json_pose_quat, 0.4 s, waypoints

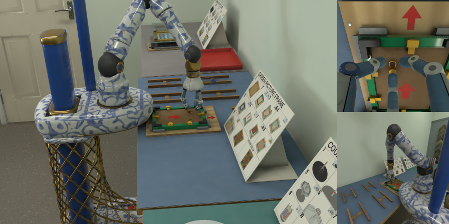R 416 18 60, 1 1 -100, -50 -86 -1, 28, tips 0 -22 146, 19 11 147, -19 11 147. Base. Camera 217 -1694 901, 4 89 -45, 100 -7 -4
{"arm": {"position": [0.416, 0.018, 0.060], "rotation": [0.003, -0.965, 0.261, -0.002], "gripper": 0.028, "thumb": [0.000, -0.022, 0.146], "index": [0.019, 0.011, 0.147], "middle": [-0.019, 0.011, 0.147]}, "base": [0.000, 0.000, 0.000]}

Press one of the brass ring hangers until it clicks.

{"arm": {"position": [0.416, 0.018, 0.052], "thumb": [0.000, -0.021, 0.146]}}
